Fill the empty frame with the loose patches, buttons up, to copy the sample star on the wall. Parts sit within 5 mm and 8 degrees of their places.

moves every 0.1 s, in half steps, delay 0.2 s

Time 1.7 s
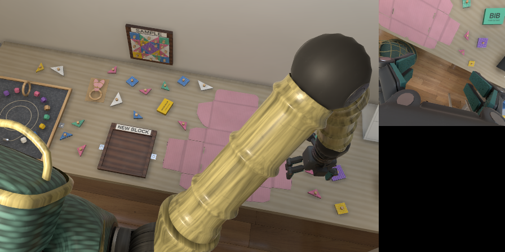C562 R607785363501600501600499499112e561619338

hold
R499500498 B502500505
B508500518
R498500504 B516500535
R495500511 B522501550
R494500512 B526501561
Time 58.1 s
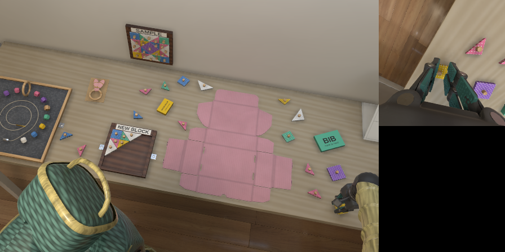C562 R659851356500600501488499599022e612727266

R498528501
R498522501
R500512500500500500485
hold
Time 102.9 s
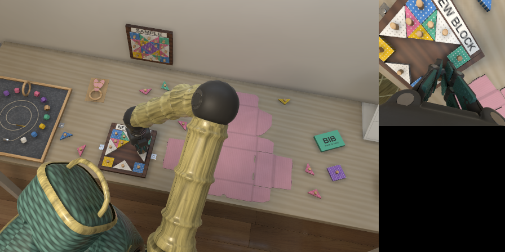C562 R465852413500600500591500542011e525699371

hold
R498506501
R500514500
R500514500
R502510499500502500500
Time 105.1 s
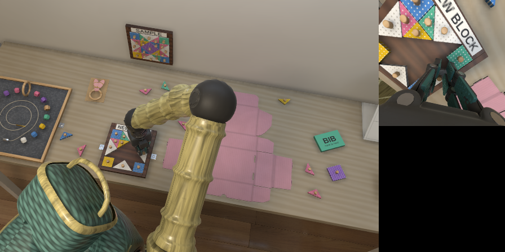C562 R465856413499600500591500541016e524701373

R520444497500502500506e543474464
R556432496500504500500
R592442494498506501500
R617466491498510501500e595484437
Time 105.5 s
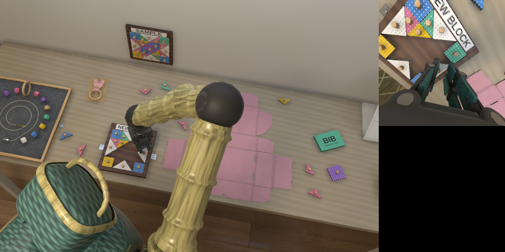C562 R471845413500600500592500540022e532695365

R625490491500512500500e592496443
R630498491500514500500e586502442
R633500489499514498500e582504440
R633500489499514498500e581506438
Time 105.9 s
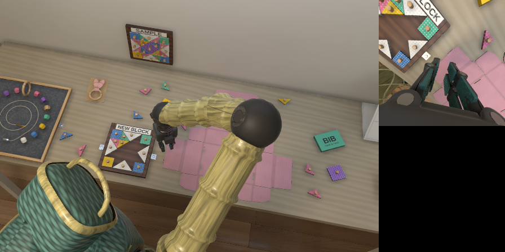C562 R497841411499600501595501532022e552693352

R631500489499514498500e575510437
R630500491500512497500e571512438
R632500490500512497500e568514438
R632500490499514498500e564516438
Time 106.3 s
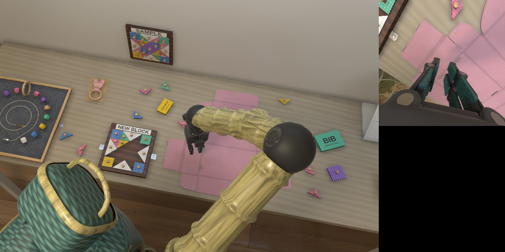C562 R525840409499600500597501522022e570696337

R630502491500514500500e558520437
R630500491500514497500e557522439
R632500490500514497500
R632500490499512498500
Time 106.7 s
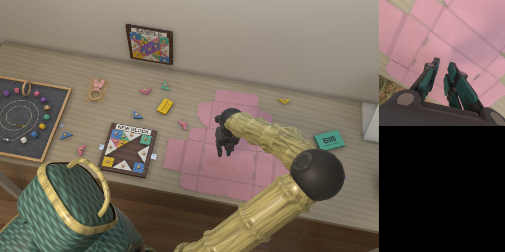C562 R554840407499600501599501512022e584700323

R630500491499512498500e544528448
R631500493500514497500e541530450
R633500492500514497500e537530456
R632500490500514497500e533532461
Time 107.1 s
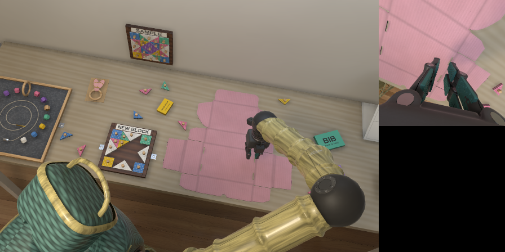C562 R582840405499600501600501503022e594707311

R630500491502514499500e531532465
R630500491500512500500e529534472
R630502491499512498500e526536481
R626508492500512497500e525540487
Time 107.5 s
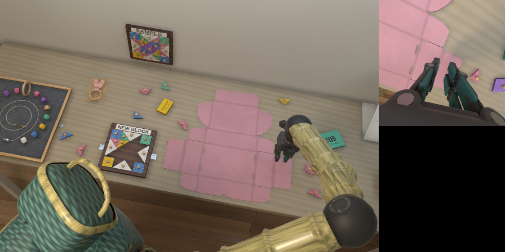C562 R611840402499600501600501493022e602714303

R611518493500512497500e522540496
R585536495500508497500e518542507
R552544499500504497500
R520540500
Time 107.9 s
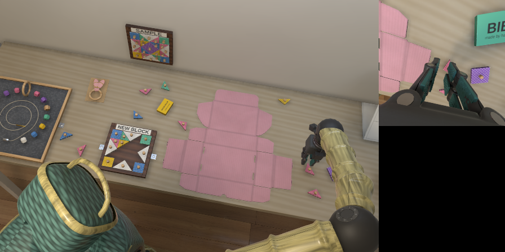C562 R635845400499600501599501485022e607724302

R501526502
hold
hold
hold
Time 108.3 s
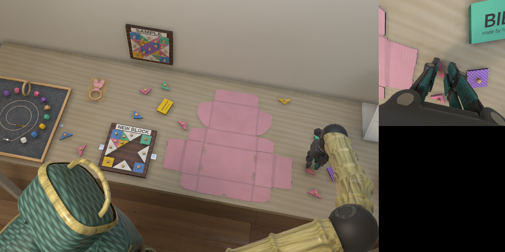C562 R638851400500600501599500484022e608727304

R497500502
hold
R497498502
R497498502
R497498500
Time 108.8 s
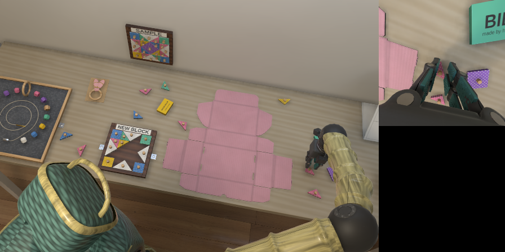C562 R637851401500600501599500484022e607727304

R499500498
hold
R500502500
R500512500
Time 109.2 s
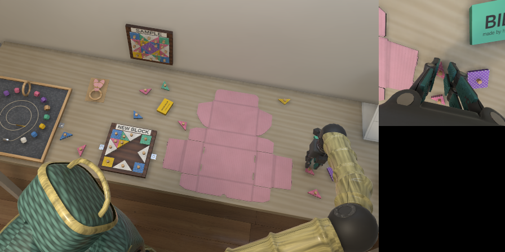C562 R637851401500600501599500484022e607727304

R500524500
R500526500
R500518500500500500485
R500508500
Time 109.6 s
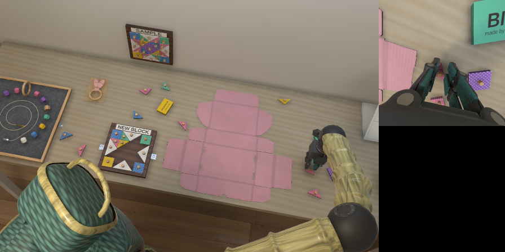C562 R637855401500600501599500484022e608729306

R497502500
hold
hold
hold
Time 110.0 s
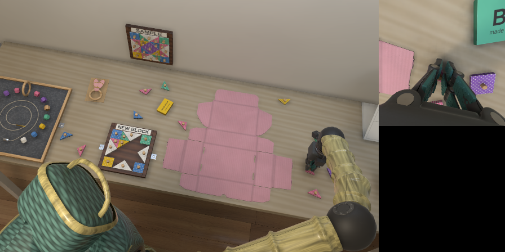C562 R637857400500600501599500484010e608729306

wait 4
R502498499
hold
hold
hold
R496474501
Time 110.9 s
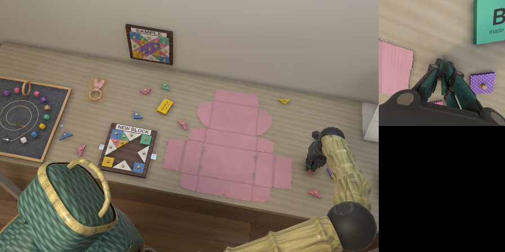C562 R638857400500600501599500484010e608730306

R490448500500498500500e496476481
R460428502500492500500e491460474
R421428504500484500500e483448477
R389448507500474500500e478448491
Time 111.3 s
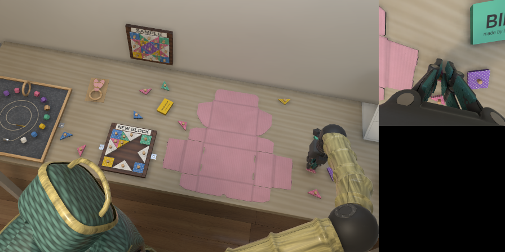C562 R634848400500600501599500487010e607724302

R370474509498468501500e478460504
R363492509498466501500e477468517
R363498506498466501500e478472521
R360500506498466501500e477474529
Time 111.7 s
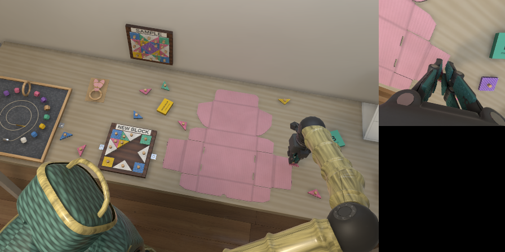C562 R608841402501600501600499508010e602714302

R360500506500464503500e475476533
R359500507500464503500e471476538
R362500507501466502500e470478544
R363498506500466500500e467480549
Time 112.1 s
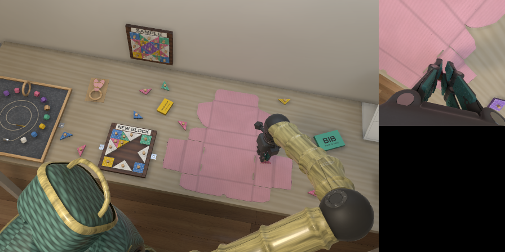C562 R579841403500600501594500534010e596708310

R360500506498464501500e463482554
R362500505500464503500e459484560
R363500506500466503500e456484562
R362500505501466502500e451486565
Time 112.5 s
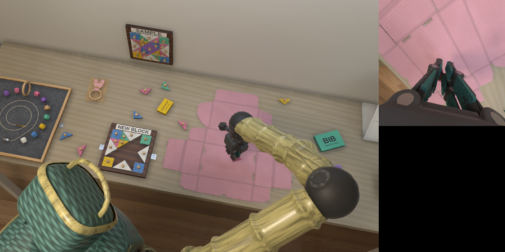C562 R549841404500600500582500557010e587704322

R362500505500464500500e448490568
R362498505500464503500
R364500503500466503500
R365500505501466502500e435496570
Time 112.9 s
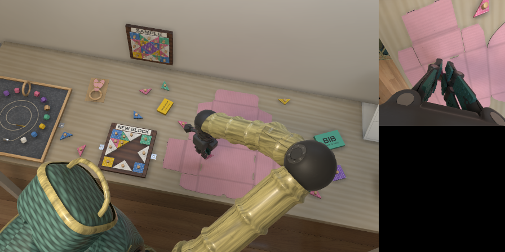C562 R520841405500600500565500576010e575700337

R365500505501466502500e432502570
R365500505498466501500e432506570
R364500503498464501500e425508570
R365500505501464502500e422508567
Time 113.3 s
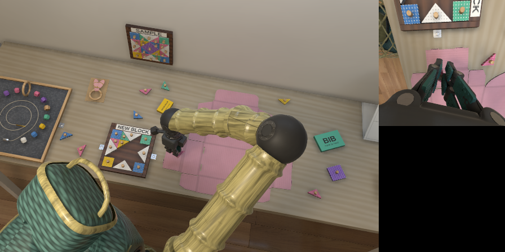C562 R491841406500600500543500590010e559700352

R366500504501466502500e420512564
R366500504500466503500e418516560
R366502504500466503500e417520559
R369506504501466502500e415526557
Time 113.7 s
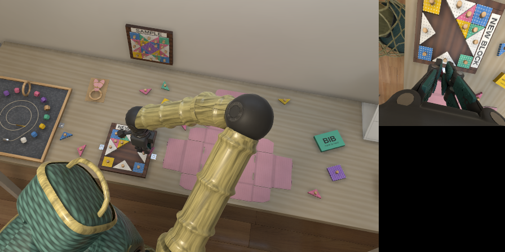C562 R462841406500600500518500598010e541702366

R375514502501468502500e413530554
R400532502501476502500e422536550
R430546502501484502500
R464548502501492502500
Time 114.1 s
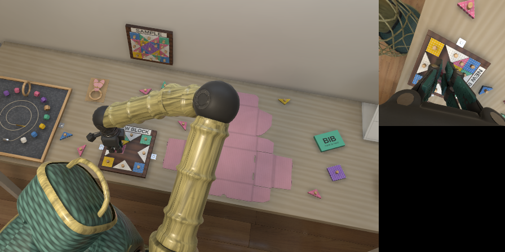C562 R436844407500600500496500600010e523708378

R488538501
R500520500
R503506500500500500500
hold
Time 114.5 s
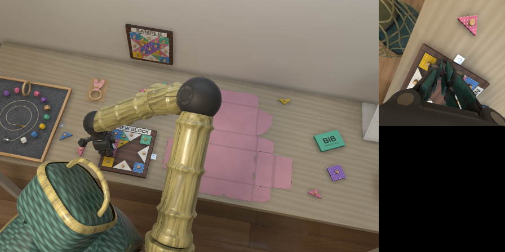C562 R431852407499600500492500600010e516712383

hold
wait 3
R503500500
hold
hold
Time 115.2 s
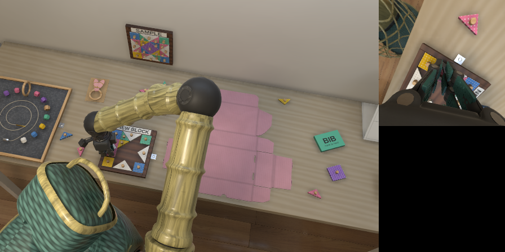C562 R431852407500600500492500600010e517712383

hold
R499502498
R499506498
R499508498
R498510501
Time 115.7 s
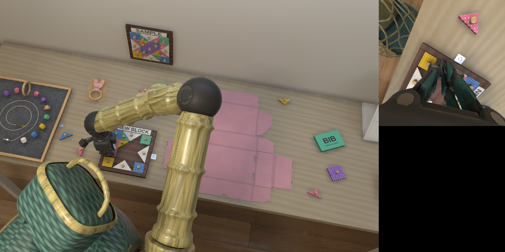C562 R431853407500600500492500600010e516713383

R497510500
R496510498
R496506498
R496502498
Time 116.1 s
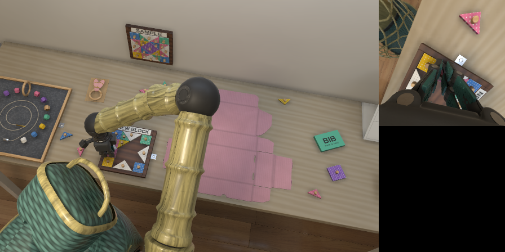C562 R431855407500600500492500600010e515714384

R496500498
hold
R500500500
hold
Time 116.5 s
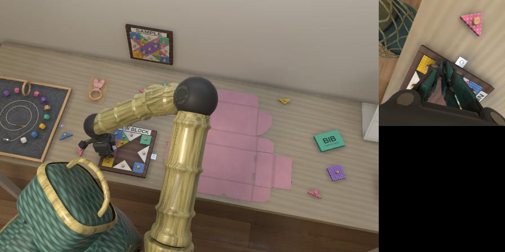C562 R430855406500600500492500600010e514714384

R500500500500500500510
R500500500500500500505
hold
hold
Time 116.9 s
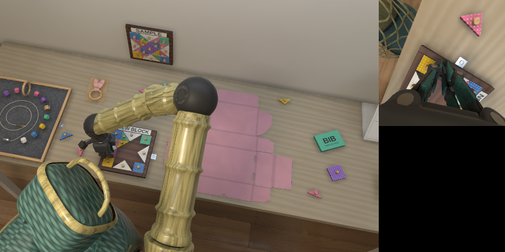C562 R430856406500600500492500600021e514714384

R500496500
R499476498e515494494
R494456499500500503506e524484485
R484444502500498507500e528484484
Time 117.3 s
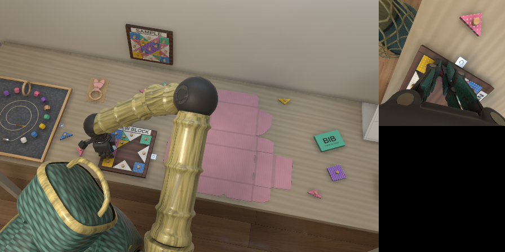C562 R430854406500600500492500600016e516713383

R469442505498496511500
R452454508496494518500
R438470511496492525500
R434486511497490527500e531554519
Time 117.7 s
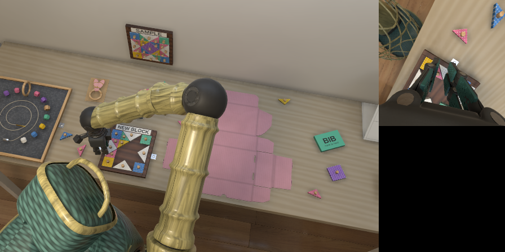C562 R424842407491600499489500599022e522712381

R434494511496490525500
R434502511495490526500
R432510512495490526500
R440528509495494521500
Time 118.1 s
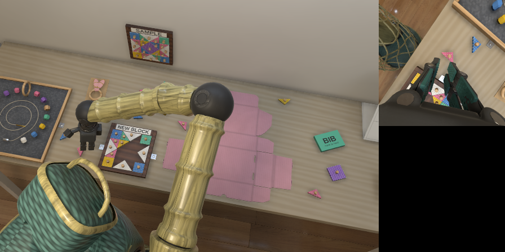C562 R410840410473596495482500598022e526724386

R452540508498496514500e487562527
R471542504e487546519
R491536502
R499520498501500502500
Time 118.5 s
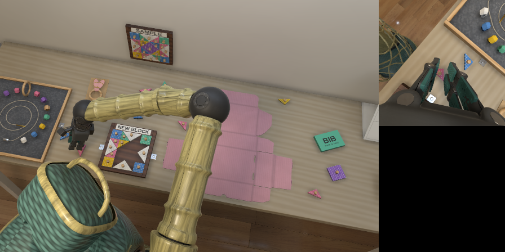C562 R400847412463593491478501598022e524737391

hold
R500500500
R500500500
R502502499
R499514498
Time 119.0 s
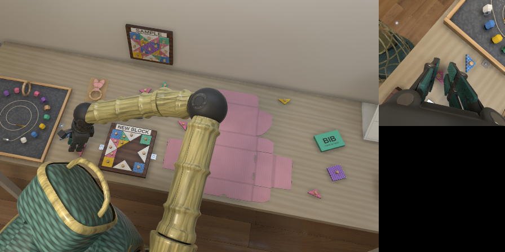C562 R399850411463592492478500598022e524739392

R499526498
R497526500
R500520500500502500485
hold
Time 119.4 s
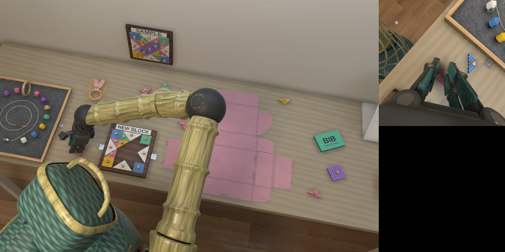C562 R399854411463592491478500598022e523740393

R503502500500500500500
hold
hold
hold
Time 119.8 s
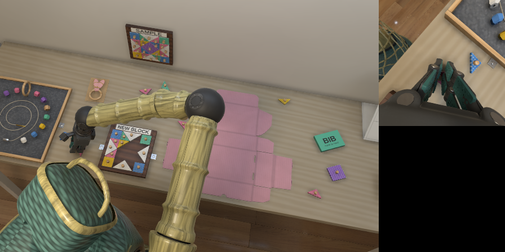C562 R400855411463592492478500598010e522741393

R500480500
R504458499500502500500e517480490
R528436502500508500500
R557432503500514500500
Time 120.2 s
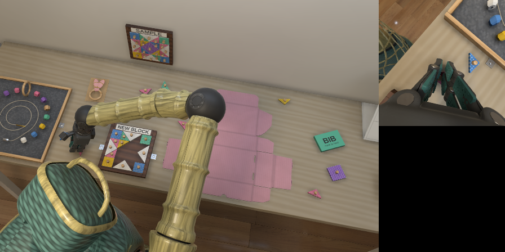C562 R400851412463592492479500598010e524738392

R586446509500524500500
R604470510498532501500e581450448
R614488510498536501500e584458446
R620498511499538498500e575454443
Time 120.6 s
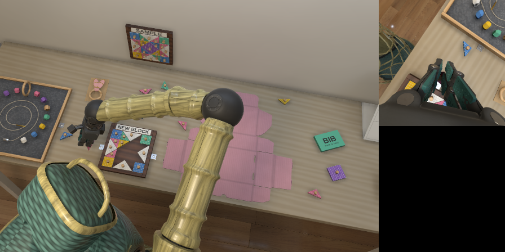C562 R417840413461592499496500600010e538726382

R618500512499538498500
R617500511499538498500
R615508512499536498500e547458443
R606518509500532497500e540470453
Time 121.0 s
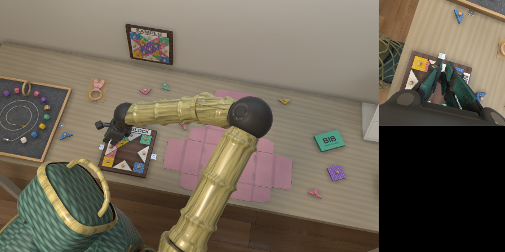C562 R442840416462592509524501597010e553716369

R580532508500524497500e521486475
R554542505499516498500e502494496
R525542504e490502510
R507532502e485504513
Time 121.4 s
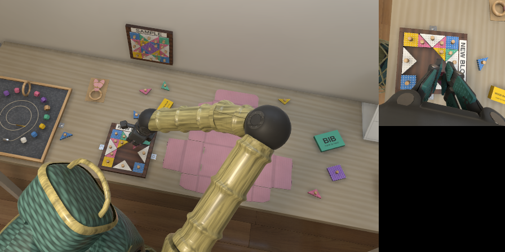C562 R460846417465592515542501591010e559713363

R500518500502500499500e487502509
hold
hold
hold
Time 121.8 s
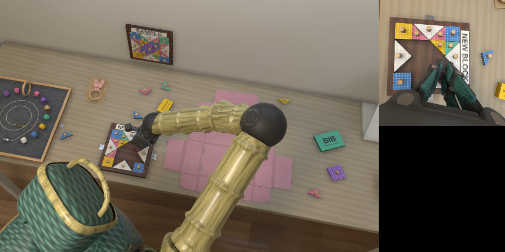C562 R461850417465592516542500591010e557714365

R497508500
R497516500
R500516500
R506510501
